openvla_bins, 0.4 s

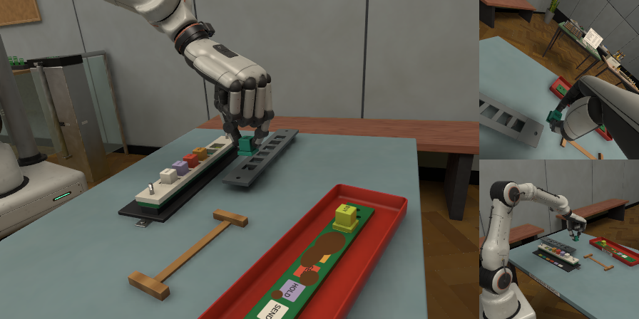R 13 -43 671, 10 93 36, 87 9 -48, 8, tips 21 46 177, 22 87 178, 10 63 89, -14 60 80, -31 59 73. Base. Camera 1182, -9 -92 -37

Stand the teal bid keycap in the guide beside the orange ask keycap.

89 108 189 127 117 125 0 128 128 128 128 128 128 128 128 128 128 128 128 128 128 128 128 128 128
